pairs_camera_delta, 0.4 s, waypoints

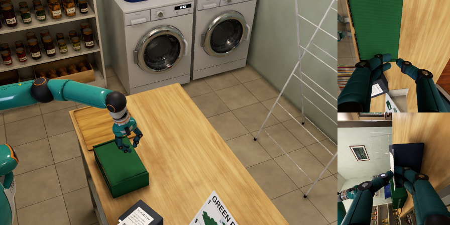R -154 408 1235, 68 -35 64, -10 82 56, 0, tips 0 -9 146, 12 8 147, -12 8 147. L -144 128 1383, 15 70 70, 88 -41 23, 9, tips 0 14 146, 12 -12 146, -12 -13 147. Base. Camera 2044, 0 -76 -65

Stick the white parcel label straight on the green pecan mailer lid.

R: position x=+0 y=-4 z=-3 thumb thumb_x=+0 thumb_y=+7 thumb_z=-2 index index_x=+0 index_y=-5 index_z=-2 middle middle_x=+0 middle_y=-6 middle_z=-2 | L: position x=+0 y=+0 z=+0 grip=+1 thumb thumb_x=+0 thumb_y=+0 thumb_z=+0 index index_x=+0 index_y=+0 index_z=+0 middle middle_x=+0 middle_y=+0 middle_z=-1 | base forward=+0 left=+0 turn_left=+0.0
